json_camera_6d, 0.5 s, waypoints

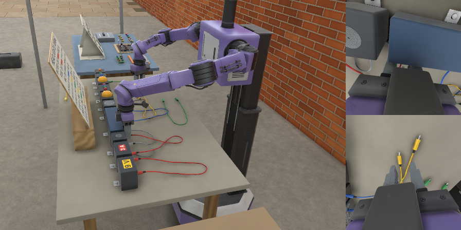R -192 -177 1749, -4 88 48, 70 -31 64, 30. L -204 85 1353, -4 88 48, -30 -47 83, 27. Base. Camera 1569, 5 -88 -47
{"right": {"position": [-0.192, -0.177, 1.749], "rotation": [-0.714, -0.364, 0.599, 0.699, -0.315, 0.642], "gripper": 0.030}, "left": {"position": [-0.204, 0.085, 1.353], "rotation": [-0.953, 0.107, -0.283, -0.299, -0.466, 0.832], "gripper": 0.027}, "base": [0.000, 0.000, 0.000]}

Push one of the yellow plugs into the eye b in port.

{"right": {"position": [-0.194, -0.168, 1.742], "rotation": [-0.643, -0.391, 0.659, 0.765, -0.278, 0.581], "gripper": 0.029}, "left": {"position": [-0.153, 0.044, 1.323], "rotation": [-0.954, 0.095, -0.286, -0.296, -0.466, 0.834], "gripper": 0.027}, "base": [0.000, 0.000, 0.000]}
